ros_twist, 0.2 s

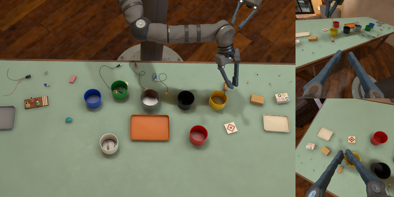R 718 4 977, 59 3 -81, 5 -100 0, 8. L 424 228 943, 45 -79 -42, -88 -47 -5, 23. Camera 1294 -753 2422, -41 24 -88, 45 89 3

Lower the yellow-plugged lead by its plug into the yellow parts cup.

right_twist: {linear: {x: 0.125, y: -0.050, z: -0.050}, angular: {x: 0.00, y: 0.00, z: 0.00}}
right_gripper: {position: 0.006}
left_twist: {linear: {x: 0.000, y: 0.000, z: 0.000}, angular: {x: 0.00, y: 0.00, z: 0.00}}
left_gripper: {position: 0.023}
